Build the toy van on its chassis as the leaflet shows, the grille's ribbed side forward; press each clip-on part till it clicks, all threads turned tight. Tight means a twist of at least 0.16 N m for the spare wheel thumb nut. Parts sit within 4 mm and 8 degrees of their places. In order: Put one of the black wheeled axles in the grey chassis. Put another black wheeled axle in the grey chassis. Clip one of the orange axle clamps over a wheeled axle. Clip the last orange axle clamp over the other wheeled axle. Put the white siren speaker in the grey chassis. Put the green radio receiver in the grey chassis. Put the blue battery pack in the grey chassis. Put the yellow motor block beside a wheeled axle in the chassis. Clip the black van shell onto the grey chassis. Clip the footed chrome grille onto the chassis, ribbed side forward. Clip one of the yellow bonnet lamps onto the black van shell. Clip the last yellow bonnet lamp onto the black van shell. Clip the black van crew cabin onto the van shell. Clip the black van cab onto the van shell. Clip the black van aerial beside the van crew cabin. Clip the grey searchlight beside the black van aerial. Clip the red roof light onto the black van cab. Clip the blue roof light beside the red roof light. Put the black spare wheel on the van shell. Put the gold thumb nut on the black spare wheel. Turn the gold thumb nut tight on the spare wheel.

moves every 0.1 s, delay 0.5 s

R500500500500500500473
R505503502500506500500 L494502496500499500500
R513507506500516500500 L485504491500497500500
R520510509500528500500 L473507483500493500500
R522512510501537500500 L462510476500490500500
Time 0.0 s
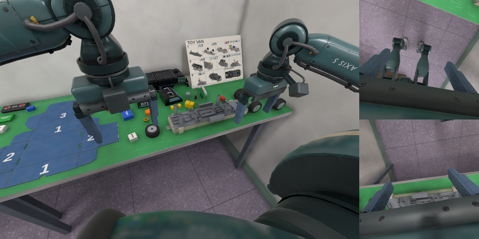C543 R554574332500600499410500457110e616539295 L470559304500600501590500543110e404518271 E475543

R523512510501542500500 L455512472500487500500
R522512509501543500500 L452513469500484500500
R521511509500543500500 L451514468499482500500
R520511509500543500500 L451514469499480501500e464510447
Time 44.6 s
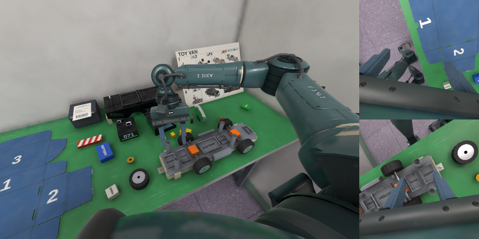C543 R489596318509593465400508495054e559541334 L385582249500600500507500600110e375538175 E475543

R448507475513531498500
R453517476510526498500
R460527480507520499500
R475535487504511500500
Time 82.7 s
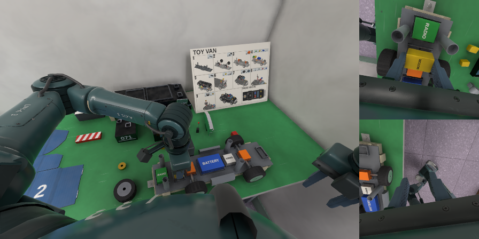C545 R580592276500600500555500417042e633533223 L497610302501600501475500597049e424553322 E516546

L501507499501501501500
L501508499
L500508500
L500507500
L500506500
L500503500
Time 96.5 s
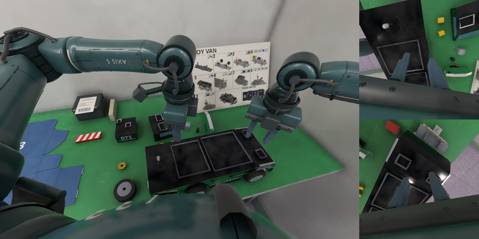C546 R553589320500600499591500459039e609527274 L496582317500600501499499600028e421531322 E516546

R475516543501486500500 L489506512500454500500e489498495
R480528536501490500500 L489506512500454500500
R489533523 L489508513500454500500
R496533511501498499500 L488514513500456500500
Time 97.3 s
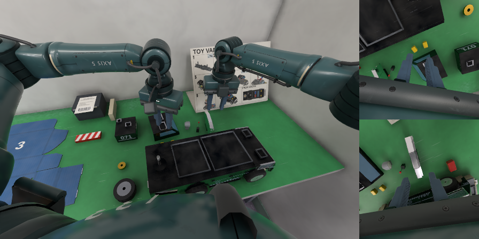C546 R530597357499600499600501506039e569537295 L485587330500600501402500520026e410533318 E516546

L501509500
L500503500
hold
hold
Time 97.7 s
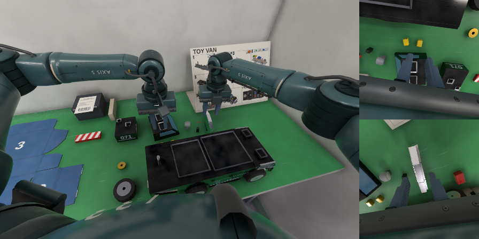C545 R530607359500600499600500507039e567541295 L481597334500600500401500484026e408538317 E516546

hold
hold
L500500500
R501501500
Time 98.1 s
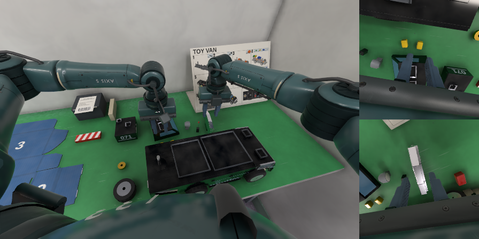C545 R530607359500600499600500506039e567541295 L481601334500600500401501484026e408539317 E516546

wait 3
R500508500500499500500
R500517500500498500500
R499519500
R499514500
R499507500
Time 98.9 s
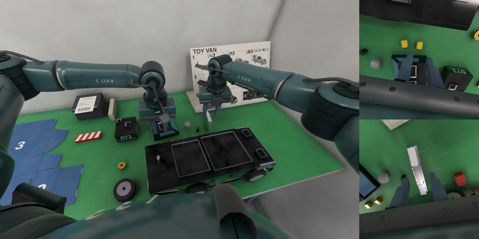C545 R530607359500600499600500506039e568542295 L481601334500600500401501484026e408539317 E516546

R500503500
hold
R500500500500500500461
hold
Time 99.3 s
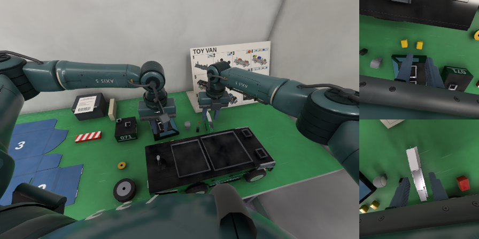C546 R530614359500600499600500508039e566545295 L481601334500600500401501484026e408539317 E516546

hold
hold
hold
hold
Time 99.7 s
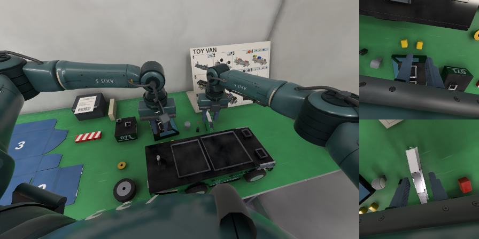C545 R530615359500600499600500508036e566546295 L481601334500600500401501484026e408539317 E516546

hold
hold
R501488500
R505477500
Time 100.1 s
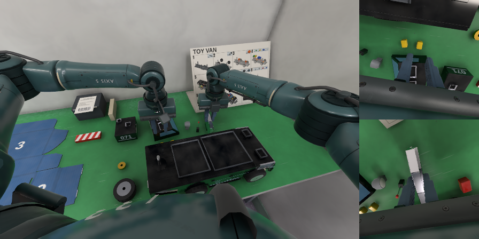C545 R530615359500600499600500508017e566546295 L481601334500600500401501484026e408539317 E516546

R521471499500499501500
R538473498499498501500
R552480498499497500500
R558488496500496500500
R560492496500495500500e538492486
R560492495500495500500e533492486
R557491487499496499500
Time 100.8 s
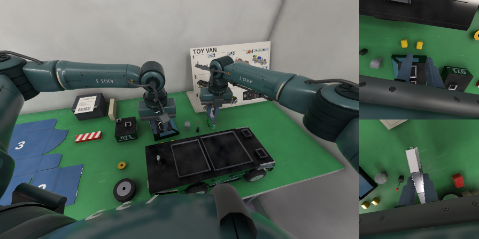C545 R536605359499600500600501509017e575540294 L481601334501600500401501484026e408539317 E516546

R551491475499496499500
R533491460500496500500
R513493448500496500500
R498494443500497500500
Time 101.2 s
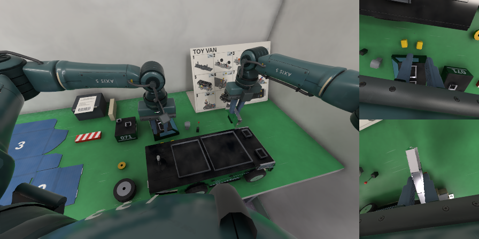C545 R560601358499600499599501515017e590537288 L481602334500600500401501484026e408539317 E516546

R490496445499498500500
R488504455499498500500
R491513467
R495517482
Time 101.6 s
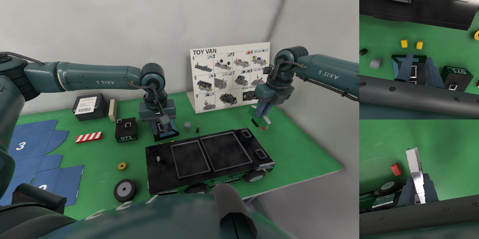C546 R578597345499600500598501521017e609534274 L481602334500600500401500484026e408539317 E516546

R498516494
R499510499
hold
hold
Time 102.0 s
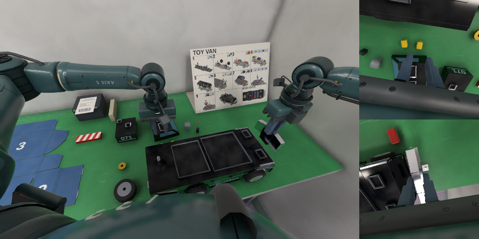C545 R575597324500600500597500525017e619534263 L481602334501600500401501484026e408539317 E516546

hold
R500502500500500501500
R500504500
R500506499500501501500e499499501
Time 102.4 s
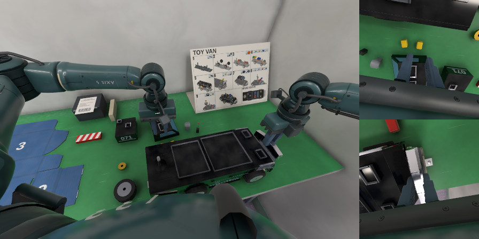C546 R574603320500600499597500525017e620536262 L481602334500600500401500484026e408539317 E516546

R500507499
R499506500500500500500
R500506500
hold
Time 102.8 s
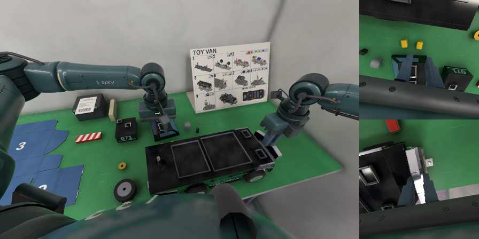C545 R574604321499600499597501525017e620536262 L481602334500600500401500484026e408539317 E516546

hold
R500506500
R500510500
R500513500
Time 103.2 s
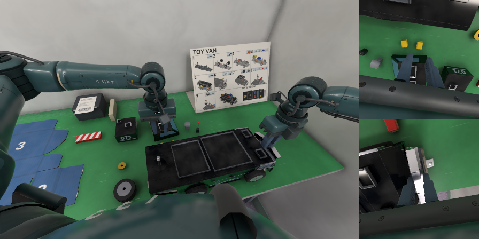C545 R574606320499600499597501524017e619536263 L481602334500600500401501484026e408539317 E516546

R500516500
hold
R500516500
hold
hold
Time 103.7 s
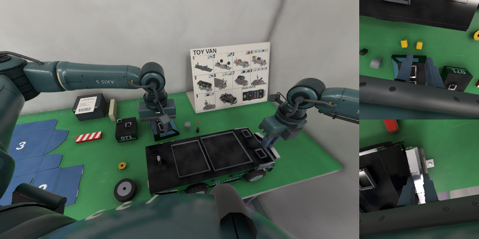C545 R574606321499600499597501524017e620536263 L481602334501600501401501484026e409539317 E516546

R500512500
R500507500
R500504500
R500502501
hold
R500502501500500501510
R500502501500500501506
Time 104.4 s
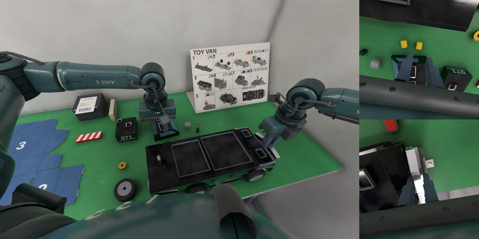C545 R574606321499600499597501524017e620536263 L481602334501600500401501484026e409539317 E516546

R500501500
hold
R499499500 L500502500
R499490500 L500511500501500500500
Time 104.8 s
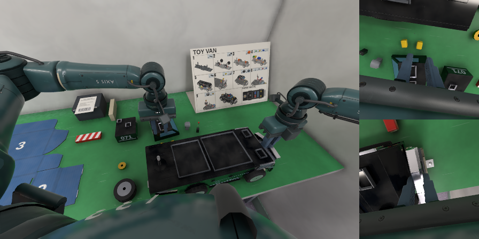C545 R574606320499600499597501524020e620536263 L481601334501600500401501484026e408539317 E516546

R500479499 L499520500
R509468496500501500500 L499528499
R520464491500504500500 L500530500
R534476484500510500500 L500525499
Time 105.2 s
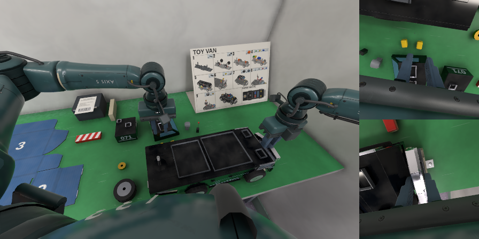C545 R574606320499600499597502524023e620536262 L481602334500600500401501484026e408539317 E516546

R545492478500516499500 L500517499
R550504475500520499500 L500508500
R551509475500521499500e515502459
R549511476500520499500
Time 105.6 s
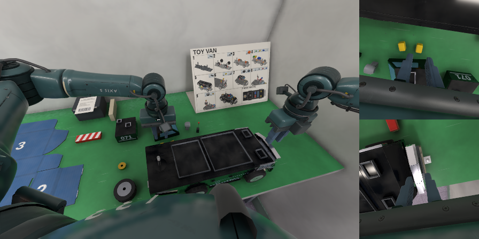C546 R578594318499600499598502522023e622532258 L481612334500600501401500484026e409544317 E516546

R547510478500517499500 L500500500
R540510481500513500500
R531510485500509500500
R518512491
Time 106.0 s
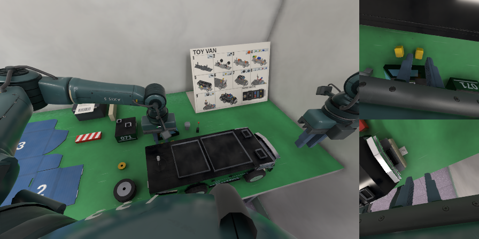C545 R598594309499600500600501495023e630532241 L481617334500600501401501484026e409546317 E516546

R507513496
R502508499
hold
hold
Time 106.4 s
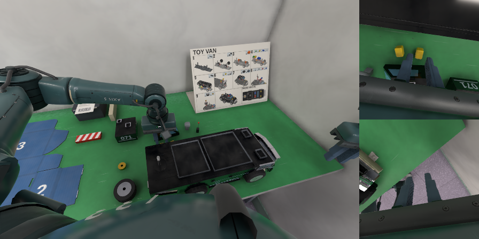C545 R615598301500600500597501475023e633535228 L481617334500600501401501484026e409546317 E516546

hold
hold
R499500500500501500500
R499500501
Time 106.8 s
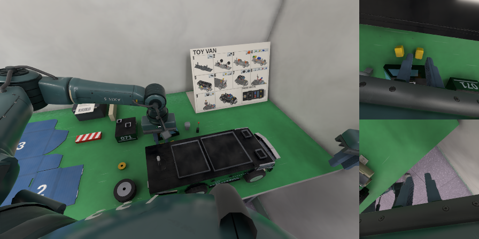C545 R617602300500600500597500474023e633536227 L481617334500600501401501484026e409546317 E516546

R499500501
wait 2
L500509500500498500500
L501517499500496500500
L500519499
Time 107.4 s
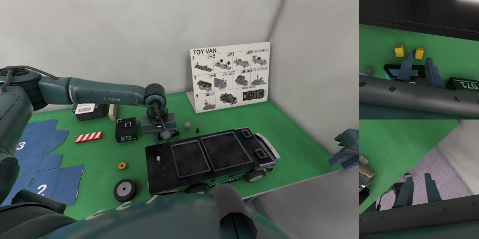C545 R617602300500600500596500473023e633536228 L481617334500600501401501484026e409546317 E516546

L500514500
L500508500
hold
hold
L500500500500500500474
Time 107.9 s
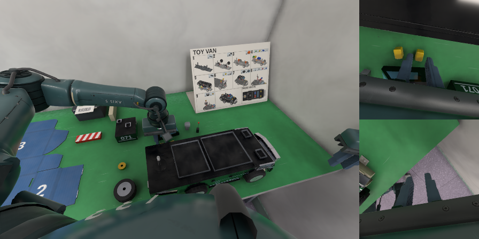C546 R617602300500600500596500473023e633536228 L481621334500600501402500481026e410549317 E516546

hold
hold
hold
hold
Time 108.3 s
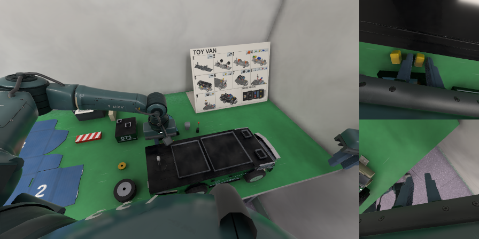C545 R617602300500600500596500473023e633536228 L481624334500600501402501481026e410550317 E516546

hold
L500488500
L500475500
L500460501e494479500
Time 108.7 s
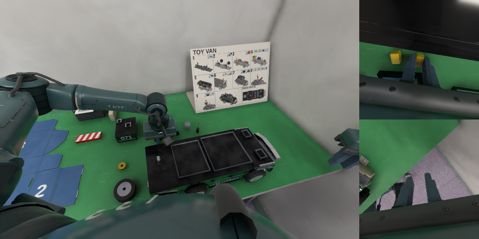C545 R617602300500600500596500473023e633536228 L481624334500600501402501481014e410550317 E516546

L500450500500500500500
L502443499
L507444497
L521452493
L536463488500499500500
L549479484e544487517
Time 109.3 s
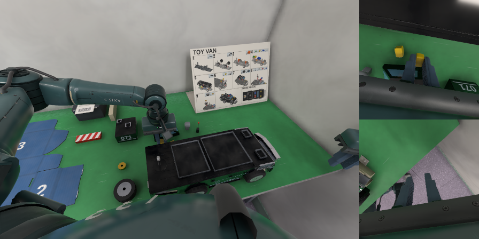C545 R617602300500600500596500473023e633536228 L481612334501600502402501481014e408542317 E516546

L555493482500499500500e552490516
L557500482500499500500e556495513
L557500482e557500509
L557500481500499499500e558500504
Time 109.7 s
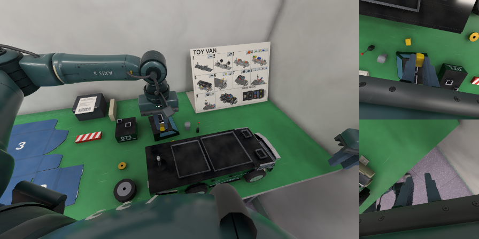C545 R617601300500600500596500473023e633536228 L487590331501600502402501480014e415534320 E516546

L557501481500498499500
L557500481
L557500481500499499500
L556501481500499499500
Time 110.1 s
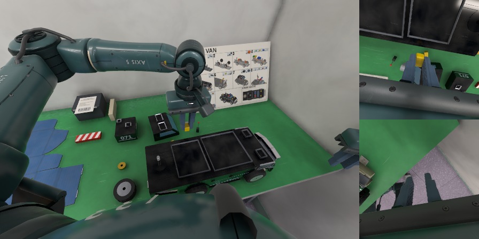C546 R617601300500600500596500473023e633536228 L510586324500600502402500479014e438531326 E516546

L554501482
L547501485500499499500
L538503488
L523508494
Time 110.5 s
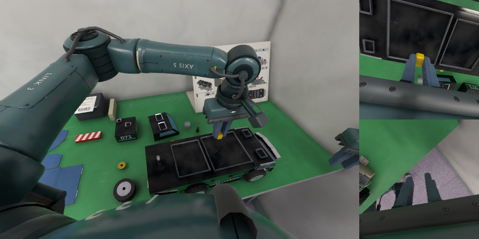C546 R617601300500600500596500473023e633536228 L535586316500600501403501477014e463531324 E516546

L510511498
L502508500
hold
L500501500
